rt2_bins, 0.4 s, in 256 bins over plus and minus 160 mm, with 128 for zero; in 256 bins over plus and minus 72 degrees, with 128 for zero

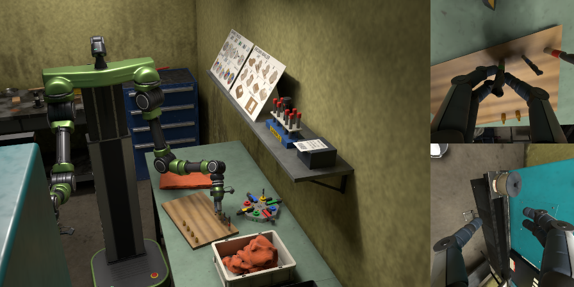R 777 -342 250, 67 -7 -74, 74 -7 67, 70, tips 0 -44 146, 12 43 147, -12 43 147. L 479 452 77, 0 0 -100, 97 -26 0, 0, tips 0 8 144, 12 -15 147, -12 -2 144. Base. Camera 2133 -184 1386, -83 31 -46, 36 93 -1

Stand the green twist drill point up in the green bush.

0 128 128 128 128 128 128 113 128 128 128 128 128 128 128 128 128 130 140 165 127 125 131 255 128 129 129 128 129 128 128 128 129 128 128 128
